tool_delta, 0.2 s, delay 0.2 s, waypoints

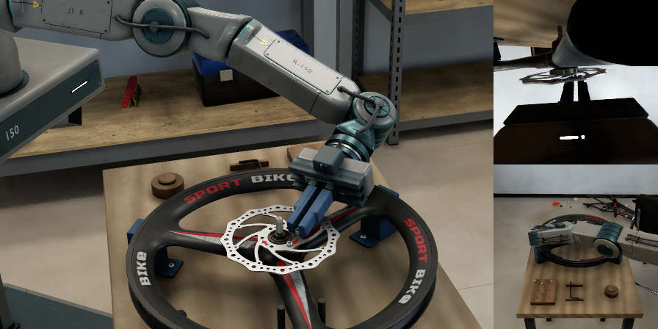R 44 635 929, -52 26 -82, 84 -1 -54, 7. Camera 745, -2 50 86, 100 5 0

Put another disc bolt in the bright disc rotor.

R502500501500500500493
